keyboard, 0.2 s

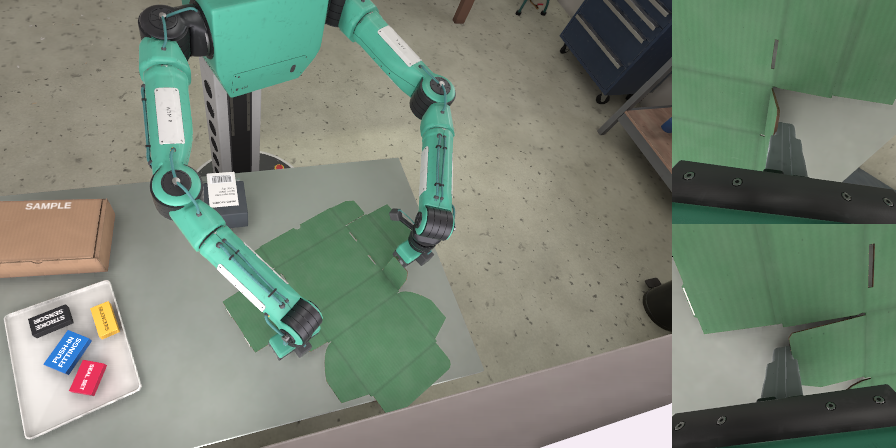R 68 1044 264, -2 100 1, 80 1 61, 0. L 357 988 485, -5 100 -4, 79 7 61, 0. Base. Camera 1058, 15 85 51, 99 -17 0

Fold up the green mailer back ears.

L> a25 f4 s19 k1 j2
